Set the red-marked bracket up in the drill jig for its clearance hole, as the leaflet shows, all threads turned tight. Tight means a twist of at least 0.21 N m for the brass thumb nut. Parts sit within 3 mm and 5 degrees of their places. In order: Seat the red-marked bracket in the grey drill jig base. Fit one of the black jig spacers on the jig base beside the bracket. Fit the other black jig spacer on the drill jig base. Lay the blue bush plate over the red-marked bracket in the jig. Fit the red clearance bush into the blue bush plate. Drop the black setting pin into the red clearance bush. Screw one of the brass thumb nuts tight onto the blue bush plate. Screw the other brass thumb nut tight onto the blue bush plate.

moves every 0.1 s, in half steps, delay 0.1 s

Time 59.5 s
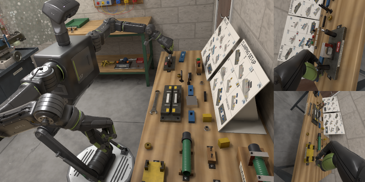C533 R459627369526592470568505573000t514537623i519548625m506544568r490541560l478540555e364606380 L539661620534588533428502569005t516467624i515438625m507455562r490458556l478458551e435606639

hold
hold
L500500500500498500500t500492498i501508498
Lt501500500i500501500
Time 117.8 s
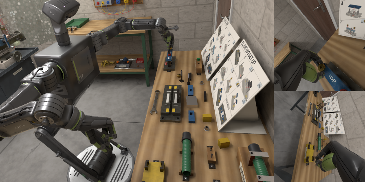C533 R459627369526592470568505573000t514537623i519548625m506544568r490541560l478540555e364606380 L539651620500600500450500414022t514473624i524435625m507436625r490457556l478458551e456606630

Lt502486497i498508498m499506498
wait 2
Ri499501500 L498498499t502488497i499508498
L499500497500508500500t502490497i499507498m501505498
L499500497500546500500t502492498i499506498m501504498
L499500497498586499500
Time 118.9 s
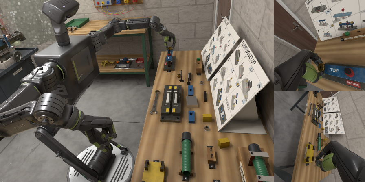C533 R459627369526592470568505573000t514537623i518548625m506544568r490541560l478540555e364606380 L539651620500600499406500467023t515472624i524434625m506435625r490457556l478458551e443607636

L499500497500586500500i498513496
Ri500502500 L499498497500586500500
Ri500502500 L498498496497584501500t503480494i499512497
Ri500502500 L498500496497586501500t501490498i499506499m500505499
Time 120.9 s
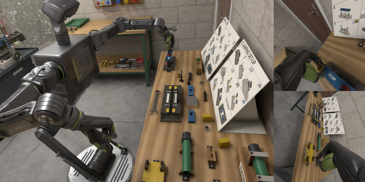C533 R459627369526592470568505573000t514537623i518548625m506544568r490541560l478540555e364606380 L539651620501600500439500421023t515472624i523434625m506433625r490459564l479461558e453605632

L496498502498602499500t502480494i499509498m500510497r500500497l501499498
L499498502498598499500t501481494i499511497r500500497l500500498e457510516
Ri500502500e499494502 L502498501498592499500l500500498e480510506
L502498501498586499500r500499497l500500498
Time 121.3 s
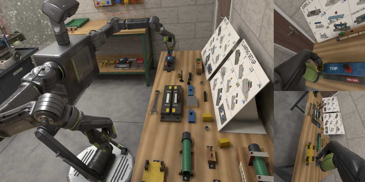C533 R459627369526592470568505573000t514537623i519548625m506544568r490541560l478540555e365606380 L539651620500600500401500486022t516470624i524434625m506433625r490459560l479460554e441607637

L500498500498584499500
L500498500500584500500
L501498498500586500500t500487496i499506498m500506498
L501498498500592500500t500497500i500501500m500502500
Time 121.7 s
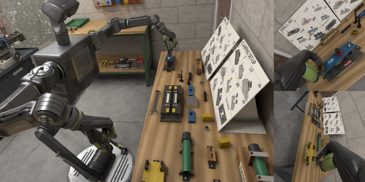C533 R459627369526592470568505573000t514537623i519548625m506544568r490541560l478540555e364605380 L539651620499600499408500539022t516471624i524435625m506434625r490458557l479460552e443607636

L501498498498586499500t500501500i500498500m500498500r500500501
L501498498498522499500t500502500i500497500m500497500
L498498499500450500500i500498500m500498500
L496498500503418499500
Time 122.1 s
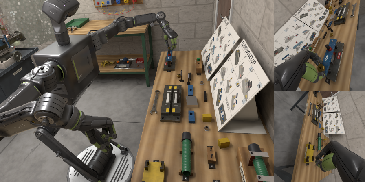C533 R459627369526592470568505573000t514537623i519548625m506544568r490541560l478540555e364605380 L540651620499600499436500576027t517475624i524433625m506432625r490459558l479460552e453605632

L496496500501414498500
L498496499500416500500
L501498498500416500500r500501501l500500502
L501500498500416500500t500501500r500500502e494504501
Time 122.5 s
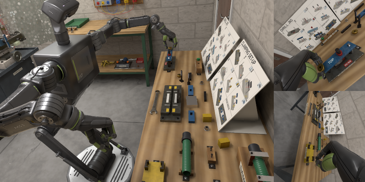C533 R458627369526592470568505573000t514537623i519548625m506544568r490541560l478540555e364605380 L539651620499600500403499525028t516474624i524432625m506431625r490458558l479460552e442607636

L498500499500412500500r500501504l501502502
L500498500501406498500r500500502l501501502
L500496500503400499500t499500500r500501506l500501505
L500498500502394501500t500493499i499503500m500503499r500500504
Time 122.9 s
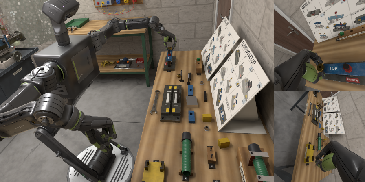C533 R459627369526592470568505573000t514537623i519548625m506544568r490541560l478540555e364606380 L539651620500600499408500461029t516475624i524432625m506431625r490459561l479461555e443607636

L500498500500418500500t501485497i499507499m500507498r500499500l500499501
L500500500500498500500t502478493i498511497m500511496r500500497l501499497
L499500502499572502500r500500497
L496498502499600502500t503479493i499510497m500510496r500500497l501499498
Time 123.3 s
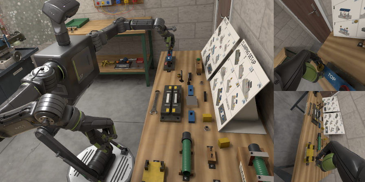C533 R459627369526592470568505573000t514537623i519548625m506544568r490541560l478540555e364606380 L539651620501600499435500424022t515471624i523435625m506433625r490459563l479460557e452606633

L499498502500600500500m500510497r500500497l500499498
L500498500498596499500t501481494l500500498e466508512
Re499498502 L500498500498588499500t500480494r500500497l500500498
L500498500498584499500e503502499
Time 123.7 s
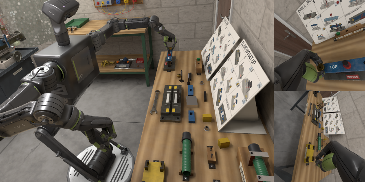C533 R459627369526592470568505573000t514537623i519548625m506544568r490541560l478540555e365606380 L539651620499600499400499495021t516471624i524434625m506434625r490460560l479460554e441607637

Re499494502 L501498498498584499500r500499498l500499498
L501498498498584499500t500482495i499508498m500508497
Ri500502500 L501498498500590500500t500492498i499503499m500503499l501500500
L499498497501594498500t501500500i500499500m500499500r500501501l500501501
